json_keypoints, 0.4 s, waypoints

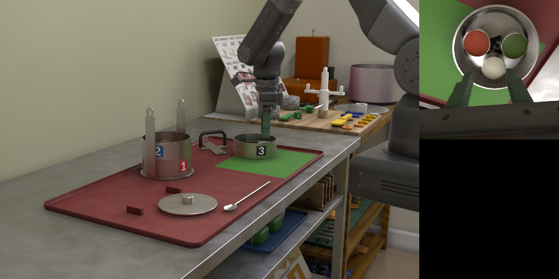R 535 -106 76, 0 0 -100, 64 -77 0, 48. Base. Camera -274 1073 406, 63 -73 -24, -76 -65 0
{"arm": {"points": [535.1, -105.6, 195.9, 513.4, -79.6, 75.8, 556.5, -132.0, 75.9]}, "base": [0.0, 0.0, 0.000]}

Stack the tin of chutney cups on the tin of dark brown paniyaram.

{"arm": {"points": [511.7, -70.1, 212.9, 495.4, -62.9, 92.9, 527.7, -78.3, 92.9]}, "base": [-0.1, 0.1, 0.000]}
